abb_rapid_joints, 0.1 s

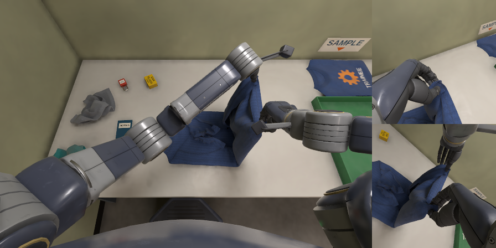R joints 75 102 -121 138 30 -54 88, 353 -244 318, -1 -4 -100, 100 0 -1, 2, tips 16 42 123, 21 60 126, 4 58 125, -12 52 122, -28 54 109. L joints -33 52 -24 58 1 -66 64, 549 -242 318, -1 -42 -91, -100 0 1, 5, tips 17 -40 122, 21 -61 125, 5 -59 125, -13 -56 122, -28 -57 109. Torso joints 779. Base. Head 0 62. Camera 98 -2 821, 47 0 -88, 0 -100 0
T_ROB_R: MoveAbsJ [74.6,101.8,-121.4,138.1,30.3,-53.6,88.1], vmax, fine, tool0;
T_ROB_R: g_MoveTo 1.7;
T_ROB_R: Set_thumb [16.2,42.3,122.6];
T_ROB_R: Set_index [20.7,59.8,126.0];
T_ROB_R: Set_middle [3.7,58.1,125.5];
T_ROB_R: Set_ring [-12.4,52.2,121.6];
T_ROB_R: Set_little [-28.0,54.2,109.4];
T_ROB_L: MoveAbsJ [-33.1,51.8,-23.8,57.8,1.3,-66.3,63.6], vmax, fine, tool0;
T_ROB_L: g_MoveTo 4.6;
T_ROB_L: Set_thumb [17.0,-40.5,122.1];
T_ROB_L: Set_index [21.1,-60.8,125.3];
T_ROB_L: Set_middle [4.6,-59.4,124.8];
T_ROB_L: Set_ring [-12.6,-55.6,121.6];
T_ROB_L: Set_little [-27.8,-56.6,109.3];
Set_torso [778.7];
Set_base [0.0,0.0,0.0];
Set_head [0.0,62.0];

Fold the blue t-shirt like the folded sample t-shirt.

T_ROB_R: MoveAbsJ [83.8,103.4,-122.2,135.9,30.7,-43.8,81.2], vmax, fine, tool0;
T_ROB_R: g_MoveTo 0.0;
T_ROB_R: Set_thumb [17.8,62.4,113.5];
T_ROB_R: Set_index [20.5,44.6,120.5];
T_ROB_R: Set_middle [4.3,50.6,122.1];
T_ROB_R: Set_ring [-12.4,52.1,121.6];
T_ROB_R: Set_little [-27.9,54.2,109.4];
T_ROB_L: MoveAbsJ [-36.9,55.8,-24.0,50.0,0.5,-63.2,66.6], vmax, fine, tool0;
T_ROB_L: g_MoveTo 0.1;
T_ROB_L: Set_thumb [17.4,-58.8,113.9];
T_ROB_L: Set_index [20.4,-46.9,120.3];
T_ROB_L: Set_middle [4.7,-53.0,122.0];
T_ROB_L: Set_ring [-12.5,-54.7,121.2];
T_ROB_L: Set_little [-27.7,-56.5,109.3];
Set_torso [777.6];
Set_base [0.1,0.1,0.0];
